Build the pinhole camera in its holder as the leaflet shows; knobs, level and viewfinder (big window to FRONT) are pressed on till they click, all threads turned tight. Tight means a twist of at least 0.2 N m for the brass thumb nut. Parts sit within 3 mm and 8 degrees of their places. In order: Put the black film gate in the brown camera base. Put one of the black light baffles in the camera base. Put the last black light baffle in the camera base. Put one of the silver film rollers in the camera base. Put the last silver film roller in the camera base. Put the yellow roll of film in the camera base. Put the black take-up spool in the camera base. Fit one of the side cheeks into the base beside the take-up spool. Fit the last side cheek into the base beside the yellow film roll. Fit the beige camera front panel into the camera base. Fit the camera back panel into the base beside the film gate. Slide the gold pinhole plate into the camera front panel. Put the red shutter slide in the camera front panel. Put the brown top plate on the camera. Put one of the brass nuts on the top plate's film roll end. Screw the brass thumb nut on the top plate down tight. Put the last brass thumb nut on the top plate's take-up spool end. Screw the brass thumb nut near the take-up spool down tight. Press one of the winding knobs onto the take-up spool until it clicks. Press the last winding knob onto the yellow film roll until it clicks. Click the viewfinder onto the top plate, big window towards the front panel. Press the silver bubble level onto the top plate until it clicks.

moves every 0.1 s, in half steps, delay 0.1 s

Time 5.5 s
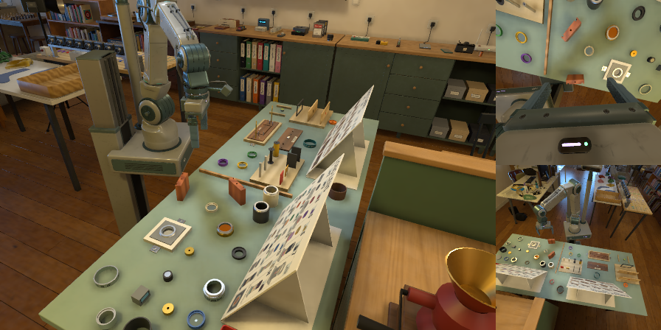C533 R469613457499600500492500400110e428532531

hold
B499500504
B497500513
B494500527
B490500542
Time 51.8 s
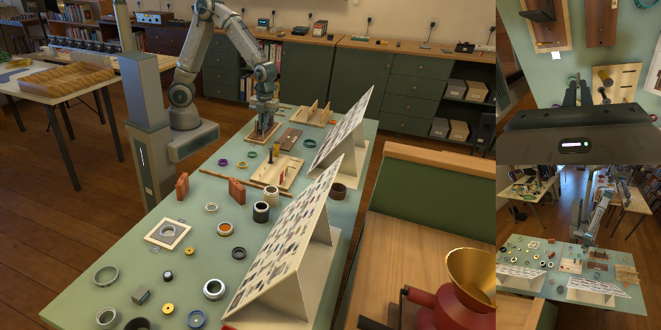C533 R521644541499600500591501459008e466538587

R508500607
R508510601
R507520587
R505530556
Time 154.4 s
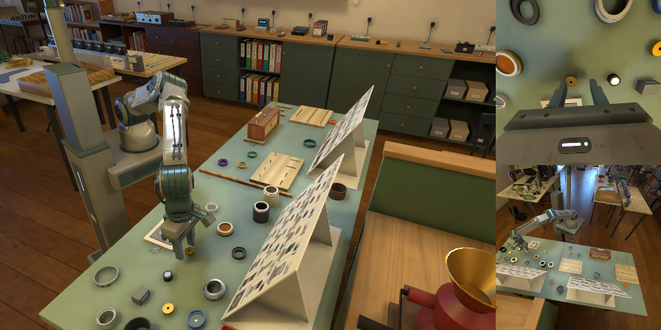C533 R464666393499600500459500409044e445583475

R510522522
R505520513
R499514504
hold
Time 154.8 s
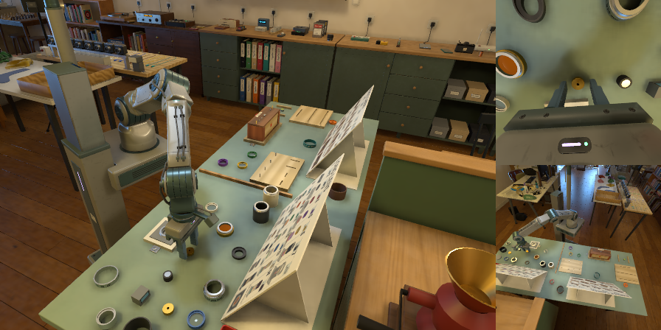C533 R465670397499600500459500409044e446582477

R500500500
R500500500500500500460
R500500500500500500460
R500500500500500500460
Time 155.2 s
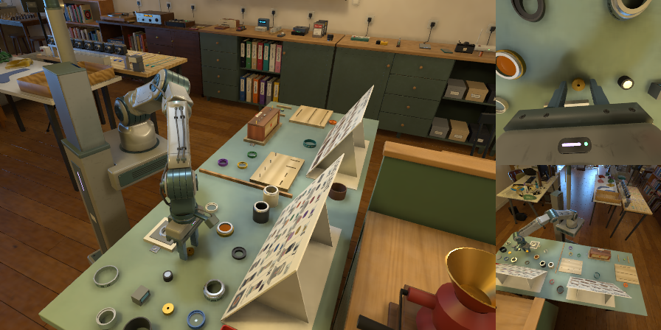C533 R465671397499600500459500409039e446582477

hold
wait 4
R502474506
R505450513
R511430537500496500500
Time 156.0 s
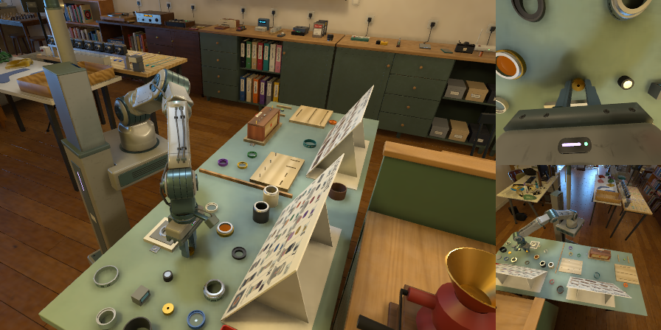C533 R465670397499600501459500409025e446581477

R519432561500490500500
R529442583500486500500
R531458595500486500500
R532472599501486502500
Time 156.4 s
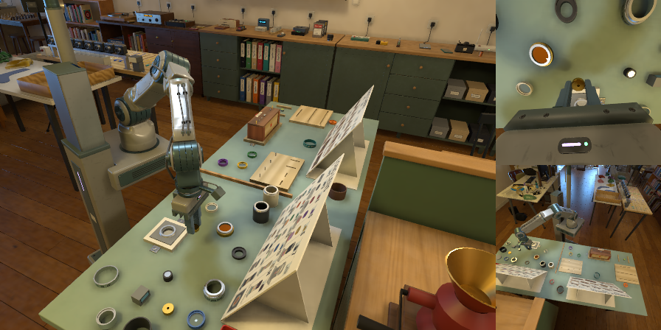C533 R469656408500600500464500407025e446569488

R534480603503486501500e505452576
R534486603502486499500
R534488603500486500500
R534488603500486500500
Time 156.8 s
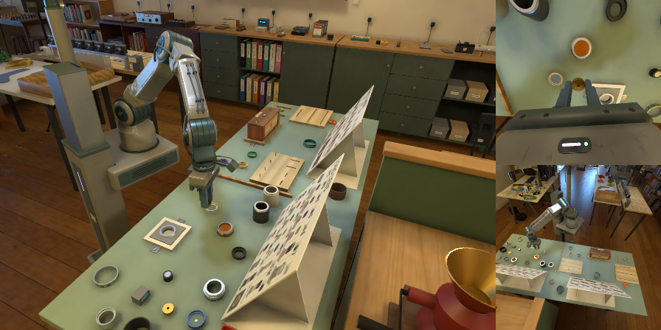C533 R476652429500600500474500404025e447558504

R534488603500484500500
R534488603500484500500
R534486603501486502500
R536486604503486501500
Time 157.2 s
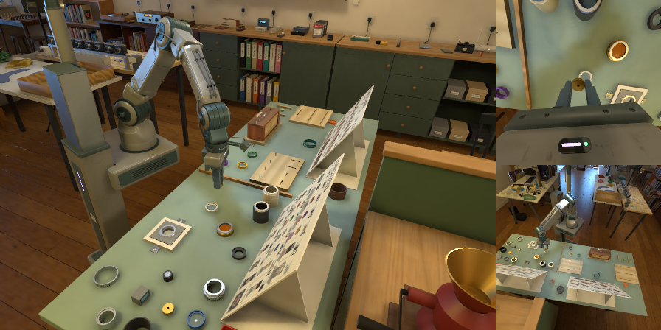C533 R483649450500600500484500401025e444550518

R534488603502484499500
R534488603500484500500
R534488603500486500500
R536488604500486500500
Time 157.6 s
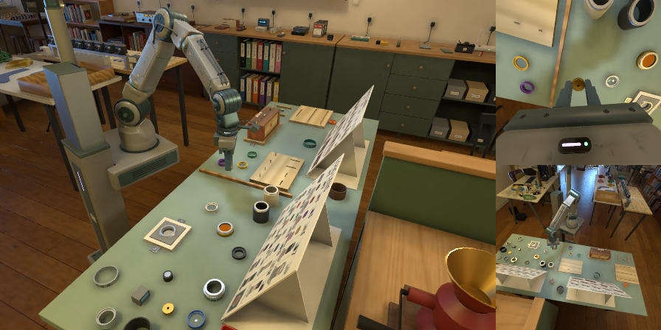C533 R490647471500600500495500400025e440545529

R534488603500484500500
R534488605502484499500
R534488603502486499500
R534490603501486502500
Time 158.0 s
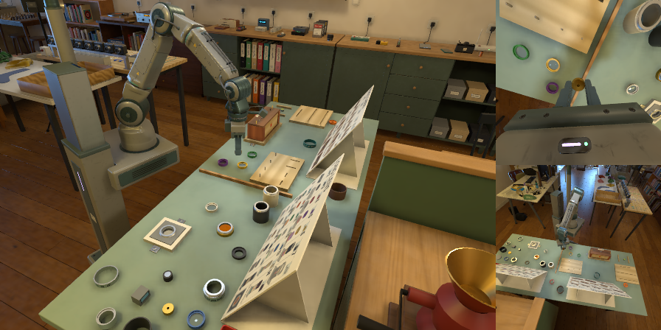C533 R497644493500600500506500400025e436542538

R534488605500484500500
R534488605500484500500
R534488603502486499500e499502539
R534488603500486500500
